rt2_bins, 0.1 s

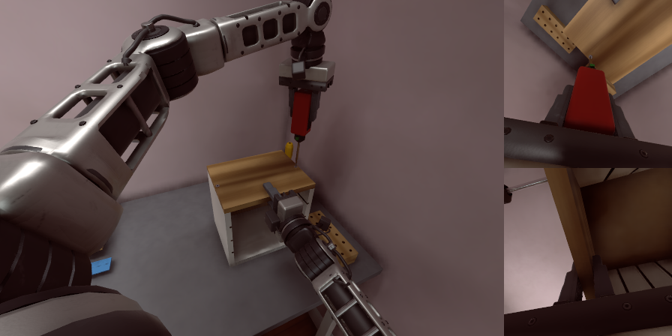R 462 288 993, 49 87 0, 0 0 -100, 15. L 595 282 1162, 16 0 -99, -8 100 -1, 42. Base. Head 39 35. Camera 107 54 1361, 64 51 -57, 63 -78 0

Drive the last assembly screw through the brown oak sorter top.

0 128 128 128 128 128 128 255 128 128 127 128 128 128 182 128 128 128 128 128
